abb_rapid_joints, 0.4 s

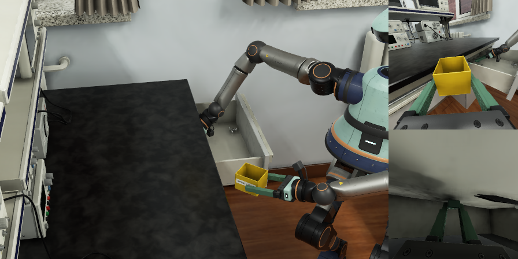R joints 59 101 -121 81 94 27 13, 309 -708 24, 77 -34 -53, 41 91 0, 25. L joints 84 0 -107 58 10 28 -104, 514 -230 204, 5 -98 -21, -100 -5 -1, 70. Torso joints 144. Camera 1763 427 1306, -68 -49 -54, -58 81 0
T_ROB_R: MoveAbsJ [59.3,100.6,-120.8,81.4,94.0,26.7,13.1], vmax, fine, tool0;
T_ROB_R: g_MoveTo 24.8;
T_ROB_L: MoveAbsJ [84.1,0.2,-106.8,58.4,10.4,27.9,-104.4], vmax, fine, tool0;
T_ROB_L: g_MoveTo 69.8;
Set_torso [143.7];

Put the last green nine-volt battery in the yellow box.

T_ROB_R: MoveAbsJ [56.9,115.7,-111.2,100.9,85.6,15.1,12.1], vmax, fine, tool0;
T_ROB_R: g_MoveTo 0.0;
T_ROB_L: MoveAbsJ [84.2,0.3,-106.7,58.5,10.4,27.8,-104.3], vmax, fine, tool0;
T_ROB_L: g_MoveTo 67.0;
Set_torso [142.4];
